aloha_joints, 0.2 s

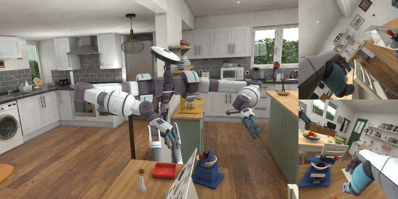R joints 127 63 -114 126 -137 41 -105, 676 -154 199, 18 25 -95, 93 26 25, 39, tips 21 28 153, 33 87 154, 9 88 154. L joints 98 74 -82 123 23 -40 49, 743 296 231, 57 7 -82, -76 43 -49, 45, tips 21 -25 153, 33 -91 155, 9 -90 154. Torso joints 482. Base. Camera 1728 -460 691, -96 18 -20, 19 98 -5
[1.708, 1.287, -1.432, 2.153, 0.396, -0.701, 0.863, 0.38, 0.021, -0.025, 0.153, 0.033, -0.091, 0.155, 0.009, -0.090, 0.154, 2.215, 1.099, -1.983, 2.206, -2.385, 0.707, -1.834, 0.32, 0.021, 0.028, 0.153, 0.033, 0.087, 0.154, 0.009, 0.088, 0.154, 0.482, 0.000, 0.000, 0.000]

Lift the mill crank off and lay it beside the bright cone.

[1.710, 1.289, -1.431, 2.152, 0.399, -0.699, 0.861, 0.38, 0.021, -0.025, 0.153, 0.034, -0.091, 0.154, 0.009, -0.090, 0.154, 2.289, 0.990, -2.031, 2.098, -2.208, 0.577, -2.015, 0.32, 0.021, 0.028, 0.153, 0.034, 0.087, 0.154, 0.009, 0.088, 0.154, 0.481, 0.000, 0.000, 0.000]
